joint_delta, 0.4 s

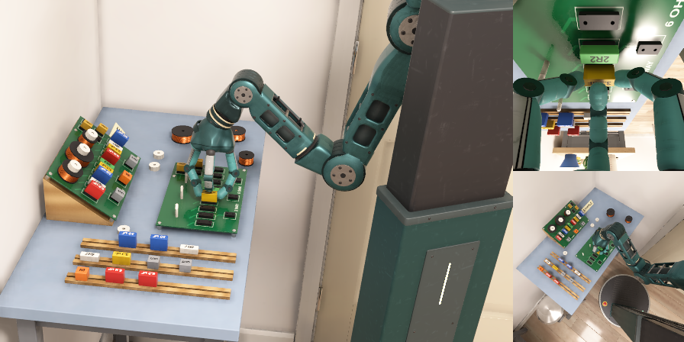R joints -59 9 121 3 -97 -148, 219 345 46, -34 16 -93, -78 -59 19, 23, tips 0 -25 152, 23 13 151, 7 -4 136. Torso joints 677. Base. Camera -1089 795 949, 79 -33 -52, -35 -93 7

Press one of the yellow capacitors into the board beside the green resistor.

R500500501500500499501t500497500i502501500m497502500 B500500500
